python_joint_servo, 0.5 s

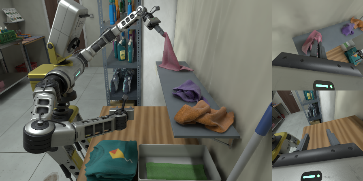R joints 87 74 -102 115 -20 47 -91, 373 -135 1054, 0 95 -31, 100 0 0, 59. L joints 125 45 -89 57 -66 75 -17, 600 283 1365, 65 -45 -62, -57 -82 0, 4. Torso joints 444. Base. Camera 462 -931 1559, -3 89 -45, 100 3 -1
right.servo_j([1.515, 1.291, -1.778, 2.000, -0.350, 0.816, -1.592])
right.gripper.move(0.059)
left.servo_j([2.180, 0.785, -1.548, 0.998, -1.153, 1.316, -0.294])
left.gripper.move(0.004)
torso.move(0.444)
base.move(0.000, 0.000, 0.000)

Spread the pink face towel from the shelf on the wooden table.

left.servo_j([2.302, 0.715, -1.558, 0.994, -1.228, 1.351, -0.102])
left.gripper.move(0.002)
